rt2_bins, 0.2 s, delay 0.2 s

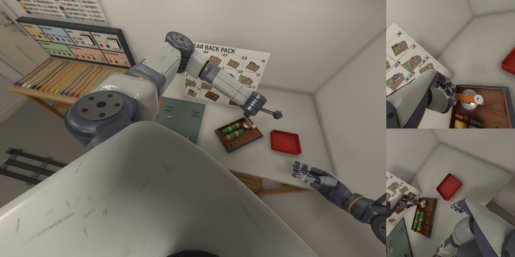R 444 -136 146, -18 89 -41, 79 -11 -60, 96, tips 15 -12 123, 21 106 124, 4 106 125, -13 107 122, -28 104 102. L 572 149 67, 0 0 -100, -95 -31 0, 6, tips 17 -35 124, 24 -56 125, 5 -57 125, -10 -43 56, -22 -42 51. Base. Head 47 60. Camera 95 48 630, 33 36 -87, 74 -68 0

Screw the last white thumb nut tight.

0 128 128 128 128 128 128 0 128 128 128 128 128 128 128 128 128 128 128 128 128 128 128 128 127 128 127 127 121 255 127 128 128 128 128 128 128 128 128 128 128 128 128 128 128 128 128 128 128 128
